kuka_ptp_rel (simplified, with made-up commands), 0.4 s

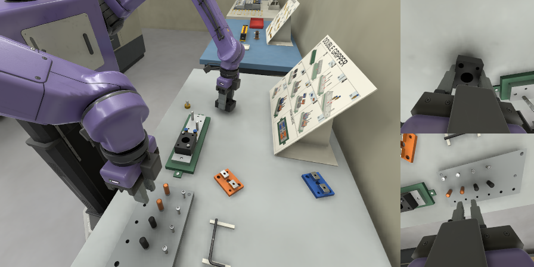R joints 150 36 19 119 -38 -61 57, 439 -246 122, 0 0 -100, -1 -100 0, 19. L joints 129 20 14 95 -24 -48 16, 530 257 34, 0 0 -100, -35 -94 0, 52. Torso joints 772. Base. Camera 606 -409 471, -20 71 -68, 96 27 0

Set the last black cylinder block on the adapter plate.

R: PTP_REL {A1 -0.20, A2 -0.07, A3 0.11, A4 -0.26, A5 0.14, A6 -0.10, A7 -0.08}
L: PTP_REL {A1 5.67, A2 0.28, A3 5.79, A4 6.00, A5 -2.59, A6 -5.16, A7 -6.43}
L: GRIP(41.5)
